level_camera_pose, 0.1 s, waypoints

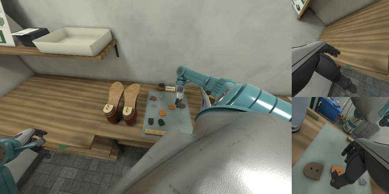R 234 567 431, 6 100 -3, -35 -1 -94, 37, tips 15 11 113, 15 83 113, 6 44 75. L -426 442 117, 0 100 0, 67 0 -74, 96, tips 15 12 123, 21 -106 124, 4 -106 125. Base. Head -42 49. Camera 628, 0 76 65, 100 0 0
R558642358506600497465499406037t500500500i500500500m500500500 L394610279500600500567500426096t500500500i500500500m500500500 B500500500 E500500

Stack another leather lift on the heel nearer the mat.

R570650362509600499487501401037t501501501i501500501m500500499 L394611279 E501500
